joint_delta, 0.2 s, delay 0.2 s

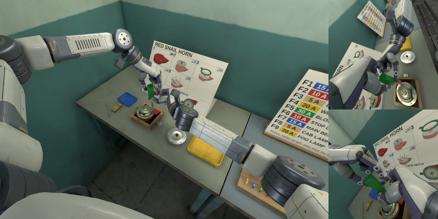R joints 57 -2 -84 70 -7 -22 146, 576 290 165, 0 95 -31, 100 0 0, 13, tips 15 24 124, 15 60 126, 6 45 63, -10 43 56, -22 42 51. L joints 98 59 -107 85 126 -56 -58, 575 293 207, 0 0 -100, -34 94 0, 24, tips 15 -20 125, 15 -74 126, 7 -44 74, -10 -40 66, -21 -39 59. Torso joints 776. Base. Head 24 48. Camera 122 33 646, 61 27 -74, 41 -91 0

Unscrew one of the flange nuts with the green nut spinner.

R504501498504504497500487t501513497i502487496m500500500r500500500l500500500 L463342529262579154019499t500500500i500499500m500500499r500500500l500500500 T497 B500500500 E499500
